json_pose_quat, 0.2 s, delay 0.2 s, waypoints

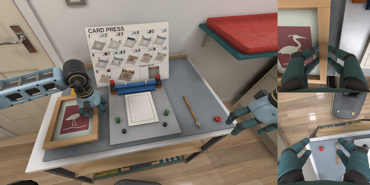R 336 -324 153, 0 0 -100, -13 99 0, 70, tips 19 -43 131, 19 43 131, -19 43 131, -19 -43 131. L 395 219 64, 0 -1 -100, 26 -97 1, 14, tips 18 15 129, 19 -16 130, -19 -16 130, -19 15 130. Base. Head 5 50. Camera 129 7 535, 64 6 -77, 9 -100 0
{"right": {"position": [0.336, -0.324, 0.153], "rotation": [0.002, 0.064, -0.998, -0.002], "gripper": 0.070, "thumb": [0.019, -0.043, 0.131], "index": [0.019, 0.043, 0.131], "middle": [-0.019, 0.043, 0.131], "ring": [-0.019, -0.043, 0.131]}, "left": {"position": [0.395, 0.219, 0.064], "rotation": [0.004, 0.992, 0.130, 0.001], "gripper": 0.014, "thumb": [0.018, 0.015, 0.129], "index": [0.019, -0.016, 0.130], "middle": [-0.019, -0.016, 0.130], "ring": [-0.019, 0.015, 0.130]}, "base": [0.000, 0.000, 0.000], "head": [0.090, 0.872]}

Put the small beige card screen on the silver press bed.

{"right": {"position": [0.336, -0.325, 0.153]}, "left": {"position": [0.395, 0.218, 0.069], "rotation": [0.001, 0.992, 0.130, -0.004], "gripper": 0.000, "thumb": [0.019, -0.019, 0.106], "index": [0.019, 0.033, 0.085], "middle": [-0.019, 0.033, 0.085], "ring": [-0.019, -0.033, 0.085]}, "head": [0.096, 0.872]}
